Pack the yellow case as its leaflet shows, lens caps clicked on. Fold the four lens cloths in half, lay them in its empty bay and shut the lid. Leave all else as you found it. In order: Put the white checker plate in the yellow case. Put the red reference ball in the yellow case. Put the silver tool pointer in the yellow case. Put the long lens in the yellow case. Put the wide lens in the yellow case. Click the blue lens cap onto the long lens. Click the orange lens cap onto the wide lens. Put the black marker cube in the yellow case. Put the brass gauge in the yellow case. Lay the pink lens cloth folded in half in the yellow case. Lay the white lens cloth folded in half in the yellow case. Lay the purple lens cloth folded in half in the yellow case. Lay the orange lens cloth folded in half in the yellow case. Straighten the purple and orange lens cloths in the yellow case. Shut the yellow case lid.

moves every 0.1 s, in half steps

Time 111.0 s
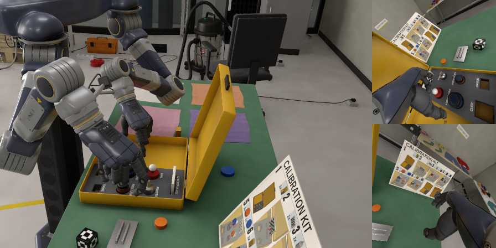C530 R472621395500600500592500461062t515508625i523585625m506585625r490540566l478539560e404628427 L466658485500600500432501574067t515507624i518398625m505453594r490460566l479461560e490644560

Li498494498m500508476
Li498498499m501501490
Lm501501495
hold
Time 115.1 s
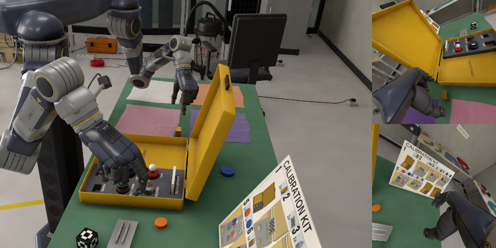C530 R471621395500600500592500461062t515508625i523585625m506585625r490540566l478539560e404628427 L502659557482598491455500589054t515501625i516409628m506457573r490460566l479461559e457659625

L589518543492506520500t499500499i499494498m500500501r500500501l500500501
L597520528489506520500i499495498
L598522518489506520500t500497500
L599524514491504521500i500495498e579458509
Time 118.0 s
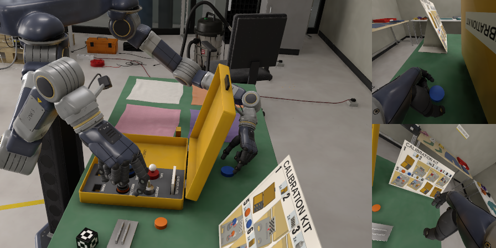C530 R472621395500600500592500461062t515508625i523585625m506585625r490540566l478539560e404628427 L545686503447582478462500592045t515494625i515412626m506456574r490460566l479461559e506637589

L493522490t500497500i500503500
L496522499t500491500i500509500m500500497r500499498l500500498
L496516502t500498500i500502500m500500501r500499500l500500501
L499508501t501491499i501509499m500500499r500500499l500500499
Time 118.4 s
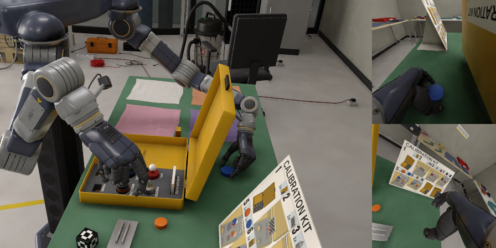C530 R472621395500600500592500461062t515508625i523585625m506585625r490540566l478539560e404628427 L545690502447582478462500592037t515489625i515417626m506457573r490459565l479461559e505639587

L500502503t500504500i500496500m500500502r500500501l500500501
Lt500505500i500495500
Lr500500501
hold
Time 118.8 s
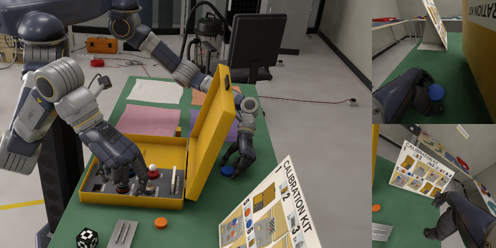C530 R472621395500600500592500461062t515508625i523585625m506585625r490540566l478539560e404628427 L545690502447582478462500592042t515493625i515414626m506456574r490460566l479461559e505639587

Lt500496500i500503500
Lt500495500i500504500
Lt500495500i500504500
Lt500496500i500505500
Li500505500
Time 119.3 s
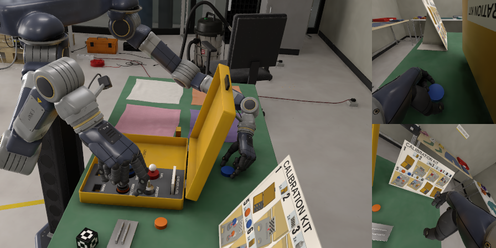C530 R472621395500600500592500461062t515508625i523585625m506585625r490540566l478539560e404628427 L545690502447582478462500592036t515488625i515418626m506456574r490460566l479461559e505639587

Lt500497500i500505500
Lt500497500i500505500
Lt500496500i500505500
Lt500496500i500502500
Lt500495499i500506499m500500499
Lt500488498i501512498m500500497r500500497l500500498
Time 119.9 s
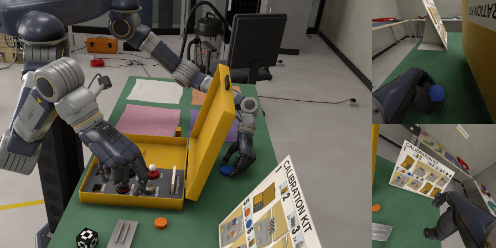C530 R472621395500600500592500461062t515508625i523585625m506585625r490540566l478539560e404628427 L545690502447582478462500592029t515484625i515424626m506456574r490460566l479461559e505638587

Lt501483497i502518496l501500497
Lm500500497r500500497
Lt501482497i502518496m500500497r500500497l501499497
Lm500500497r500500497
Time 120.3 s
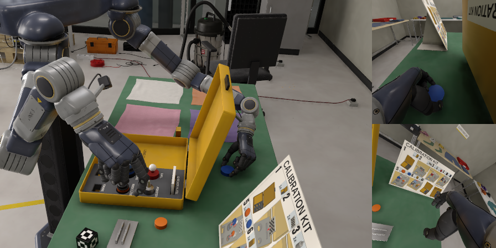C530 R472621395500600500592500461062t515508625i523585625m506585625r490540566l478539560e404628427 L545690502447582478462500592027t515483624i515426625m506456570r490460562l479461556e505639587

Lm500500497r500500497l500500498
Lm500500497r500500497l500500498
hold
Lm500500497r500499498l500499498
hold
L499488504
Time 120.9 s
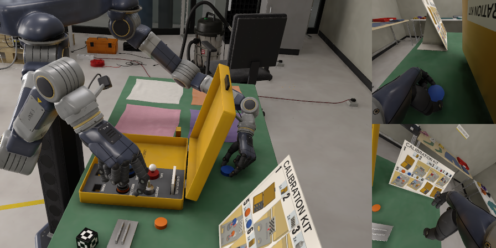C530 R472621395500600500592500461062t515508625i523585625m506585625r490540566l478539560e404628427 L545690502447582478462500592027t515483624i515426625m506456565r491459557l479459552e505639587

L502478510m500499498r499499499l500499499
L508464527
L511456546
L516462570r500499499e504490545
